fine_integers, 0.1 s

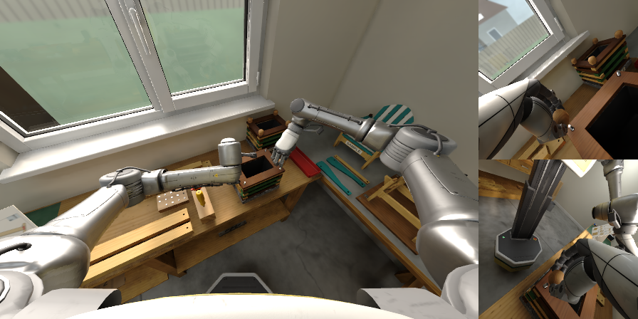R 613 -201 224, 0 0 -100, -70 71 0, 23, tips 15 31 134, 25 69 135, 7 71 135, -11 65 131. L 649 33 224, 20 2 -98, -97 -14 -20, 22, tips 15 -31 134, 26 -71 135, 7 -69 135, -11 -65 131. Base. Head 0 49. Camera 135 -1 787, 66 0 -75, 0 -100 0
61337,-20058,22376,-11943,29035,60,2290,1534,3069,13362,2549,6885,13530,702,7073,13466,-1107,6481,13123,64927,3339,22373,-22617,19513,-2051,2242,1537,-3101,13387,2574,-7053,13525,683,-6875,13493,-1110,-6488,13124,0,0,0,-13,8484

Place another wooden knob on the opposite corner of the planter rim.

61397,-20257,20741,-11951,29032,50,809,1033,5014,12762,2374,5788,13207,634,6286,13192,-1110,6567,13126,64847,3522,20640,-22591,19544,-2067,742,1035,-4790,12886,2459,-6011,13224,678,-6564,13386,-1113,-6550,13127,-12,-6,-5,-40,8484
